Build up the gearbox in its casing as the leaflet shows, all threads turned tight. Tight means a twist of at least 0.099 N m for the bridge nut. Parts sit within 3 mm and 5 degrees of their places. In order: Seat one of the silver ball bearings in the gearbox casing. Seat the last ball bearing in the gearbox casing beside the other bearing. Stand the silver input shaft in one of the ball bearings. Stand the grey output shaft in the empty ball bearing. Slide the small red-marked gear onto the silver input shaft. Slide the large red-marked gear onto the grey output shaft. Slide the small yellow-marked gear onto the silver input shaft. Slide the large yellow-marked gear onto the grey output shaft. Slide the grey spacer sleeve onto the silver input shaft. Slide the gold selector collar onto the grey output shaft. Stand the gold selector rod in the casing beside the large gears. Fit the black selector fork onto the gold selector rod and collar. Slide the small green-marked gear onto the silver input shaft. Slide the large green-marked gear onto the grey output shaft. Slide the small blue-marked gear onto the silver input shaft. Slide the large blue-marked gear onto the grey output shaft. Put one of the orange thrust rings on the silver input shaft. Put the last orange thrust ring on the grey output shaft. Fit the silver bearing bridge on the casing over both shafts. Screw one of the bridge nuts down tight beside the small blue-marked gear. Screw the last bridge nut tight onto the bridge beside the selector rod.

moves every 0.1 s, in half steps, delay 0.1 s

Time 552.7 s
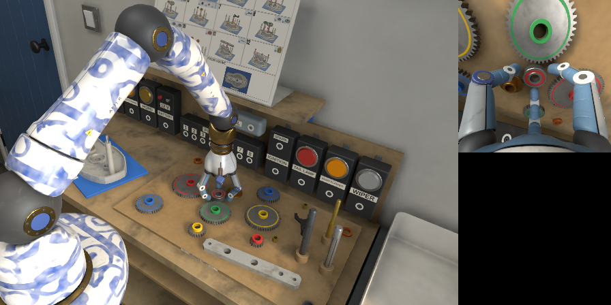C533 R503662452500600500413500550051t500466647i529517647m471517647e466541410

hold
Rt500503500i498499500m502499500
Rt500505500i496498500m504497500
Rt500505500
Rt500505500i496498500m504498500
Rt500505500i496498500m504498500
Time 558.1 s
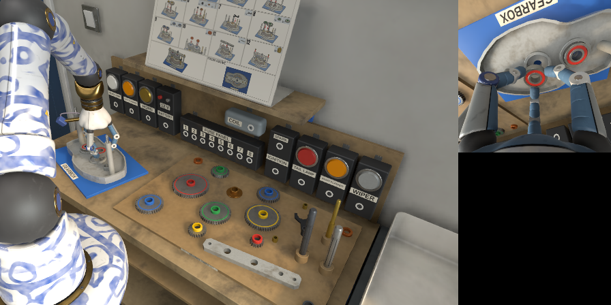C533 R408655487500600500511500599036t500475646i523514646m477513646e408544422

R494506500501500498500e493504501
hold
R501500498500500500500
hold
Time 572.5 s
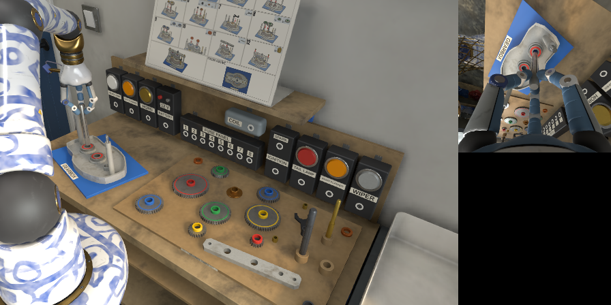C533 R396626499500600500567500574011t500487646i511506646m488508646e404544421

R496506505
R496508505
R497502503
R499502502
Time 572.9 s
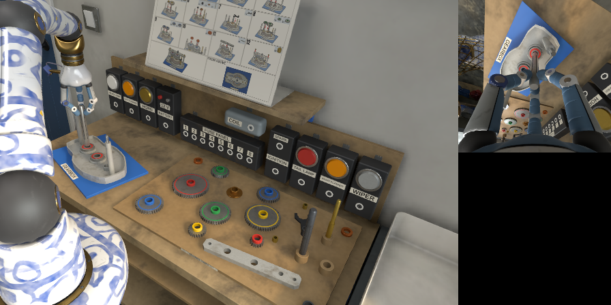C533 R395627501500600499567501574011t500487646i511506646m488508646e404546422

R502506501
R501508498
R501510498
R500510500
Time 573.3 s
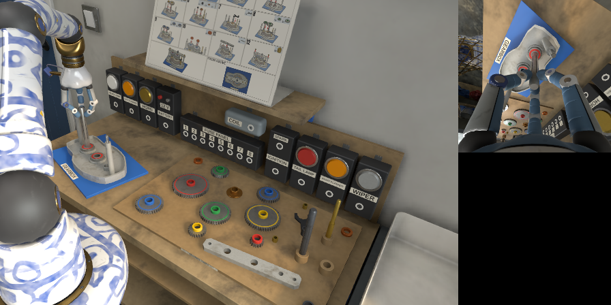C533 R395629501499600499567501574011t500487646i511506646m488508646e404546423

R500508500
R500508500
R500508500
R500508500
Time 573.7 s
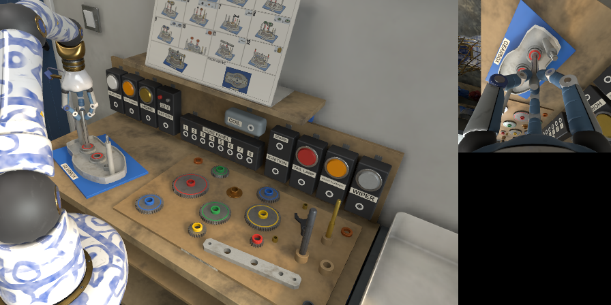C533 R395631501500600499567501574011t500487646i511506646m488508646e404547423

R501508498
R501510498
R501510498
R500508500
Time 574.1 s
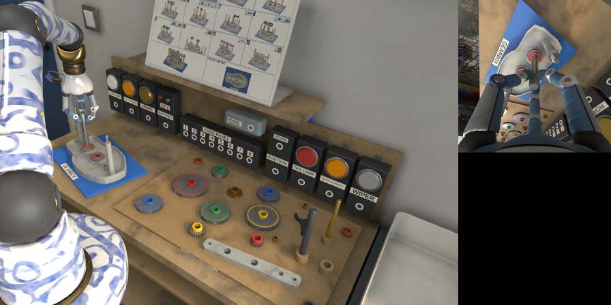C533 R395634501499600499567501574011t500487646i511506646m488508646e404548424

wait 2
Rt500514493i484490490m518489489
Rt500506497i493495496m508495496
R501498498t500499500i501500500m499500500
R500494500t500499500i501501500m499501500
R500484500t500499500i501501500m499501500
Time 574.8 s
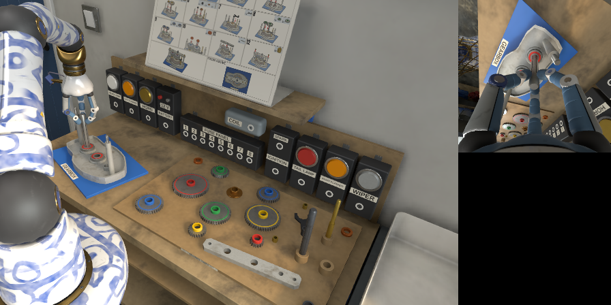C533 R395634501499600499567501574013t500485647i512507646m487508646e404548424

R503470499t500498499i501501499m499501499
R513452490t500496499i504502499m497502499
R526442478t500495500i505503500m496502500
R548446457m497501501e515444458
